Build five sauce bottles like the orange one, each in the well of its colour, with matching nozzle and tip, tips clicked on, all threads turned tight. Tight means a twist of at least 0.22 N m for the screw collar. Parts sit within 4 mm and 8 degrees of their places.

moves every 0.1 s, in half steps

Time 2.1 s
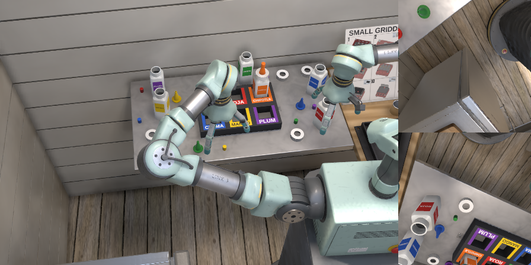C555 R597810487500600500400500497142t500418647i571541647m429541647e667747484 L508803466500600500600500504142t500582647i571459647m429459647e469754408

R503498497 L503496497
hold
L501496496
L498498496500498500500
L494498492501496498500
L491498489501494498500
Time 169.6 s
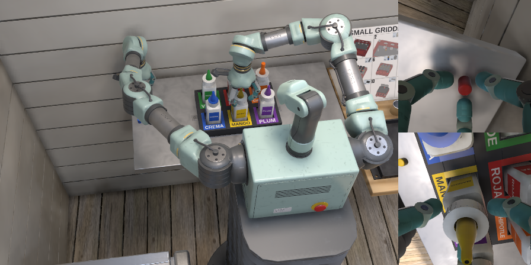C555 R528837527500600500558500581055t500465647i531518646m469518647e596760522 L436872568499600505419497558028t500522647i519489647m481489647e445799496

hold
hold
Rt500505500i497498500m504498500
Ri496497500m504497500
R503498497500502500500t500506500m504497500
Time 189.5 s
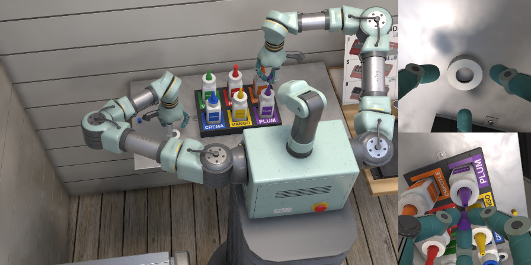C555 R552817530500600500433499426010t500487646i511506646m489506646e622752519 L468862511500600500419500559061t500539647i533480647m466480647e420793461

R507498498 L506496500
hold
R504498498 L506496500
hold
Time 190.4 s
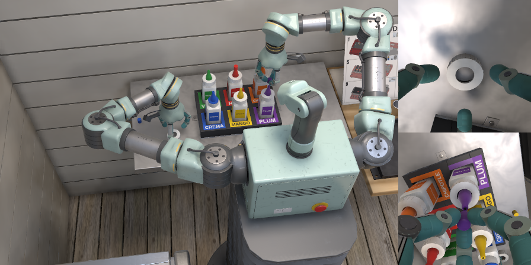C555 R553819530499600500433500426010t500487646i511506646m489506646e623753520 L468864512500600500419500559061t500539647i533480647m466480647e420794461

R504524495 L504538498
R503522497 L501540498
R503516497 L501534498
L501522498
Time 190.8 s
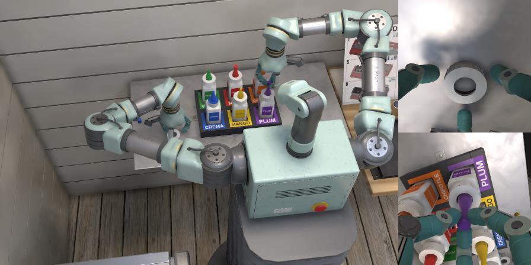C555 R553823530499600501433500426010t500487646i511506646m489506646e623755521 L469870512500600500419500559061t500539647i533480647m466480647e420797462

R503502497 L501512498
L503504497
hold
hold
hold
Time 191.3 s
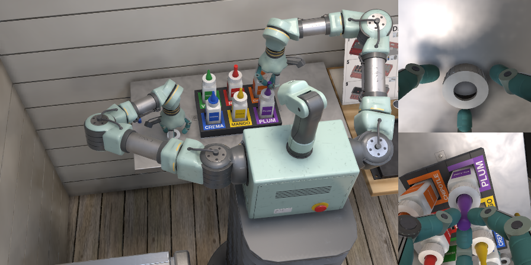C555 R553823530499600501433500426009t500487646i511506646m489506646e623756521 L469872512500600500419500559061t500539647i533480647m466480647e420798462

R501504498t500517491i479488485m521488486
R501510498t500526483i469482473m532482474
R503516497t500528481i466481469m534481470
R503520497
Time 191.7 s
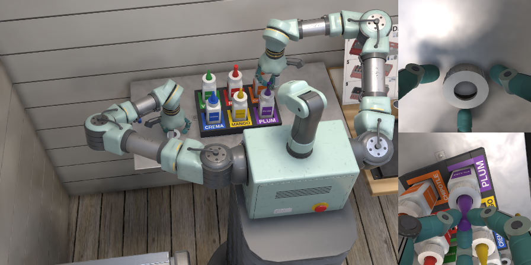C555 R553824530498600501433500426008t500488645i510506645m489506645e623756521 L469872512500600500419500559061t500539647i533480647m466480647e420798462

R503522497i467481470
R504520498
R504518498499500502500
hold
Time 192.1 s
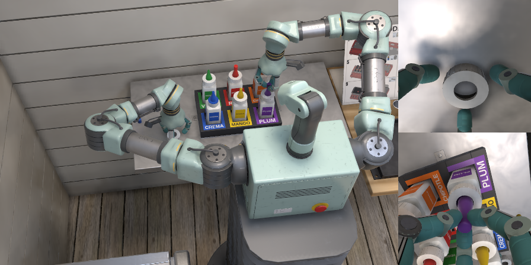C555 R553826530498600501433500426007t500489645i510506645m490506645e624757521 L469872512500600500419500559061t500539647i533480647m466480647e420798462

R503512497
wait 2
R503508497t500514493i481489488m519489488
R503504497t500499500i499500500m501500500
R503502497498498499500t500499500i501501500m499501500
R503498497t500498500i502501500m498501500
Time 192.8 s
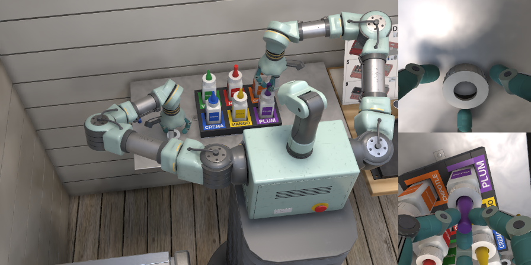C555 R553826530498600501434499425012t500486645i512507646m488507646e624758521 L469872512500600500419500559061t500539647i533480647m466480647e420798462

R503488497500500500500t500497500i502501500m498501500
R503474497
R503464497501502498500m499501500
R503462497t500499500i503501500m498502500
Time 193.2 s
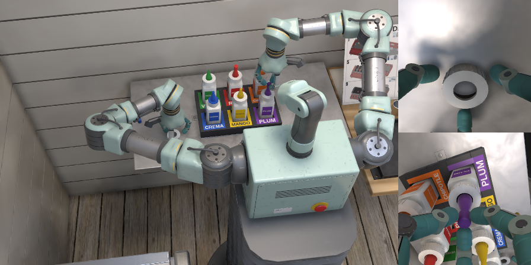C555 R553823530498600501433500426016t500484645i513508646m486508646e624756521 L469872512500600500419500559061t500539647i533480647m466480647e420798462

R501468498500500497500t500498501i503502500m497502500
R501478498497500497500t500497501
Ri502501501m498501501
hold
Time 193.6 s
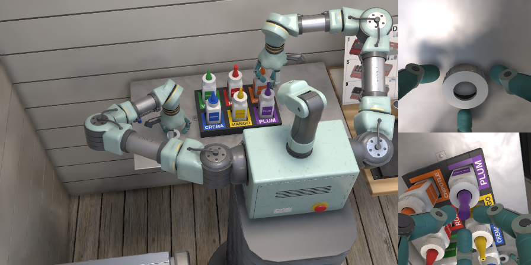C555 R553819530500600500433500426022t500481646i516510646m483509646e623753520 L468872512500600500419500559061t500539647i533480647m466480647e420798462

R504496498
hold
hold
hold
Rt500504501i495498500m505497500
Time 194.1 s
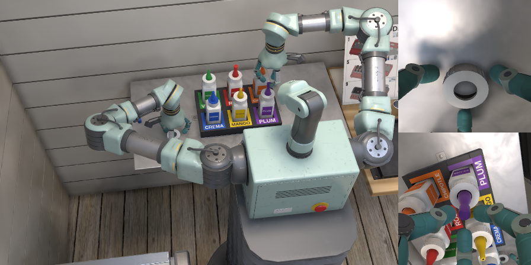C555 R553819530500600500433500426023t500481646i517510647m483510647e623753520 L469872512500600500419500559061t500539647i533480647m466480647e420798462

R501498498500498500500
Rt500505500i495497500m505497500
R503500497t500506500i495497500m505497500
R503504497t500506500i495497500m505497500
